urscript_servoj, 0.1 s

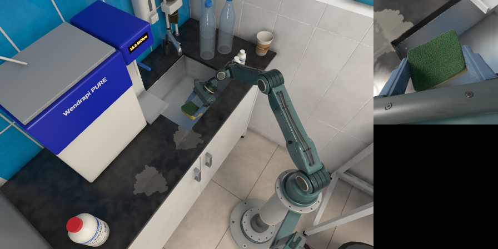R joints 28 56 74 -61 34 130, 582 -74 930, 31 66 -69, 91 -42 0, 77. Camera 148 461 1905, 35 -39 -85, -80 -60 -6
servoj([0.4951, 0.9840, 1.2842, -1.0570, 0.5872, 2.2630])
rq_move(76)

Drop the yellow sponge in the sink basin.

servoj([0.5034, 0.9834, 1.2716, -1.0465, 0.5847, 2.2793])
rq_move(79)
